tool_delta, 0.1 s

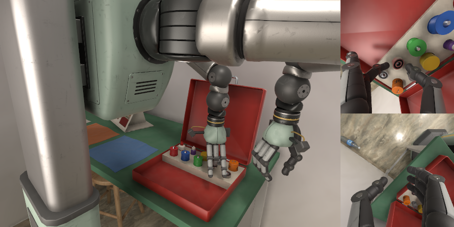R 302 330 514, 0 100 0, -99 0 -10, 44, tips 0 -31 145, 23 30 146, 0 30 147, -23 30 146. L 165 409 691, 0 100 0, -2 0 100, 35, tips 0 28 144, 23 -90 139, 0 -25 145, -23 -90 139. Base. Camera 481, 1 31 95, 100 -2 0

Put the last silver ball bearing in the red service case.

R500500500t500501500i500500500m500500500r500500500 L502499478500500500507t500502500i500491493m500495501r500490493 B500500500
